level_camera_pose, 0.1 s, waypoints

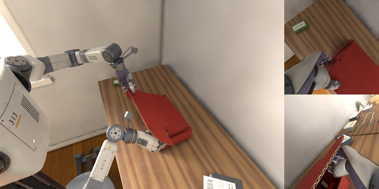R 68 594 360, 70 42 58, 64 0 -77, 1, tips 14 36 124, 21 52 124, 4 51 125, -12 54 120, -27 64 109. L -71 527 577, 38 65 -66, 1 -72 -70, 71, tips 15 -4 124, 21 -89 126, 4 -90 126, -12 -90 122, -28 -92 108. Camera 735, -4 69 72, 100 6 0
R517649340570542558564500423001t500500500i500500500m500500500r500500500l500500500 L482632394538565434501428430071t500500500i500500500m500500500r500500500l500500500

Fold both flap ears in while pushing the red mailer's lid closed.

R513647338569542559565500424003t500500499i499500500m500501500r500501500l500501500 L482632393538565434501428430070
